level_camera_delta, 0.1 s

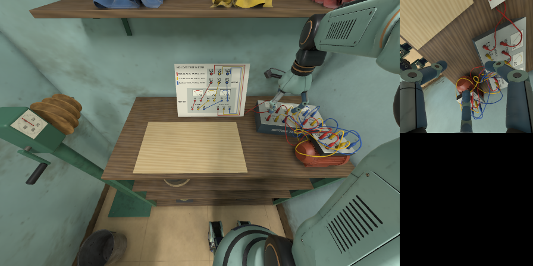R 330 362 414, 10 99 5, 89 -11 44, 78, tips 0 -48 147, 40 23 147, -40 23 147. Base. Camera 1521, 0 80 60, 100 0 0

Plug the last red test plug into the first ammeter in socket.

R498484499499500500501t500501500i501501500m499500500 B500500500
